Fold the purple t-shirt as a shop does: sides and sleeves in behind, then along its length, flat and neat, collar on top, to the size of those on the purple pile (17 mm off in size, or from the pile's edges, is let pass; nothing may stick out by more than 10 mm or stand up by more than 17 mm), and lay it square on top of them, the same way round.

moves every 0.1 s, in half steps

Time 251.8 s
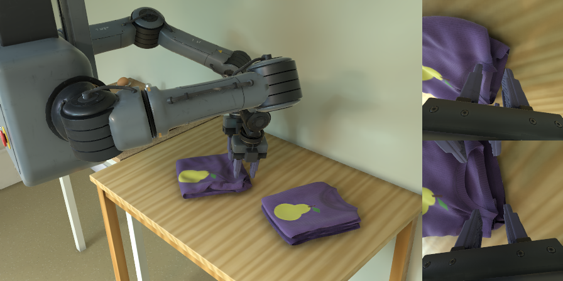C528 R512686539486597518598512513037e524584460 L509686562491597476598512513034e447586587

R498520500500500502496 L496520501500500502500
R498518500 L498518500
R498516500500500502500 L500516498
R498512500 L498514498
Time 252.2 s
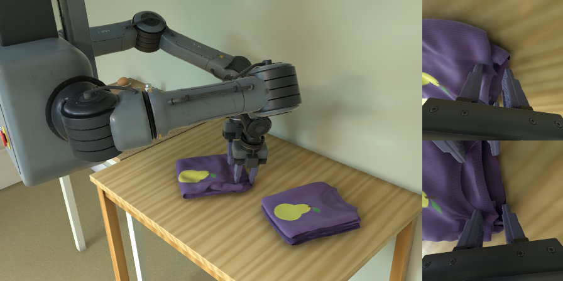C528 R512690539484597518598514513033e524587461 L508690562490597476598513513034e448588586

R500510500 L498510498
L500506500500500502497
hold
hold
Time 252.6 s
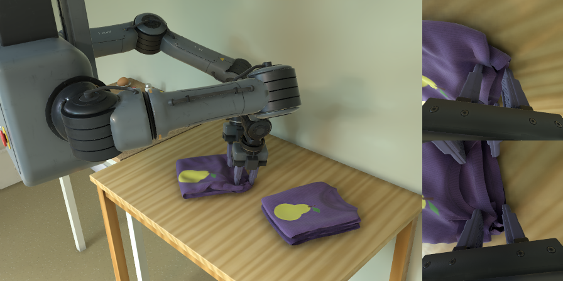C528 R512691539484597518598514513033e523588461 L508691562489597476598514513034e448589585

L498500500500500500508
hold
hold
hold
R498504500 L500502500
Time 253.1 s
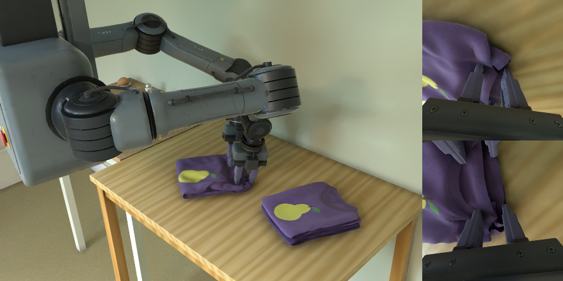C528 R512691539484597518598514513033e523588461 L508691562489597476598514513032e448589585

L500504500
R498504500
R500506500 L500504498
R498506500
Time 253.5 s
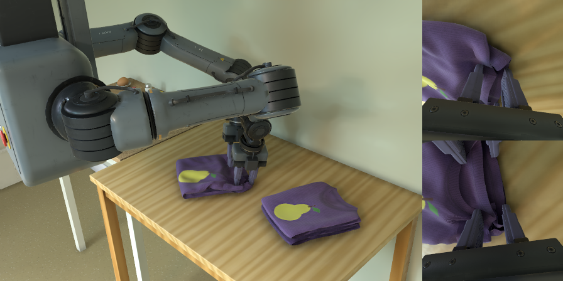C528 R512692539484597518598514513033e523588461 L508692562489597476598514513032e448590585

R498506500500500500495 L500502498500500498496
hold
R498504500 L498504500
hold
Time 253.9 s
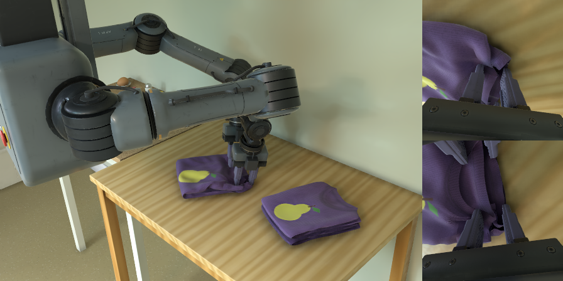C528 R512692539484597518598514513033e523588461 L508692562490597476598513513029e448590586

hold
L500504498
R500504498500500500497 L500504498500500500497
R498504498500500502500 L498504498498500502506
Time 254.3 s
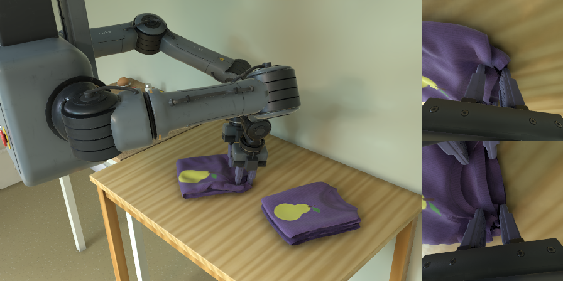C528 R512692539484597518598514513026e523588461 L508692562490597476598514513026e448590586

R496504499500500502495 L496504499498500502505
R496504499501500504500 L496504499500500502500
R496504499499500504497 L496504499501500504506
R493504497499500504500 L494504499499500504500
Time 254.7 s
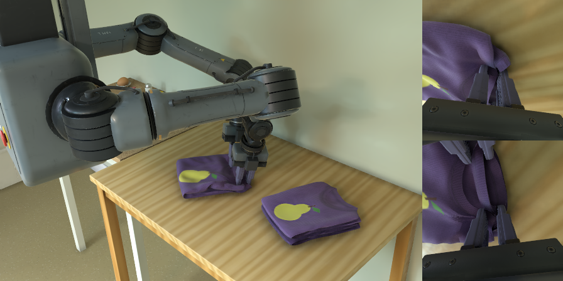C528 R511692539481597518598517513019e523589461 L508692562487596476598516513019e449590584

R493504497499500504495 L494504499499502504506
R493506497499500506500 L494504499499500506500
R496506499499500506497 L494504499499500506505
R493504497499500506500 L493504497499500506500
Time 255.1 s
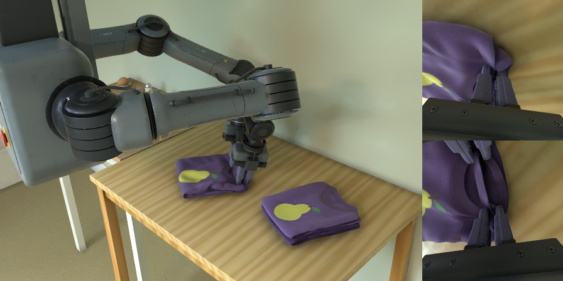C528 R511692539477596518597521512012e523589461 L507691562484595475597520513011e450590582

R491504497499500506497 L494504499499500508507
R493504497499500508500 L491504497500500510500
R493504497500498510495 L494504499500500510490
R492504499498500513495 L492504499500500510500
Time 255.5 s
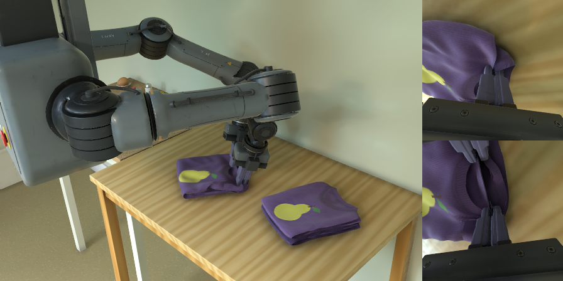C528 R510692539472594517596526513005e523590461 L506691562478594474596526512004e453591577

R494504499498500513500 L494504499500500510500
L494506499499500508500
R495504497
R496506499500500500490
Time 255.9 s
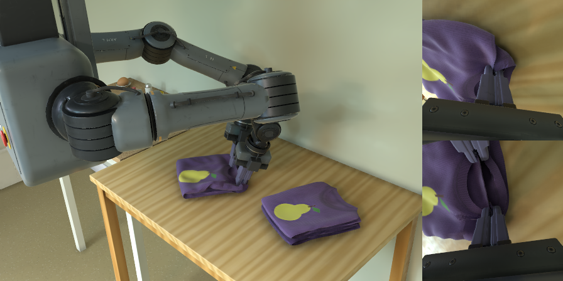C528 R509692539467593517594531513005e523591461 L506691562473593474594531512004e455593572

R496504499
hold
hold
R496498499 L495498497
R495490497 L493490497
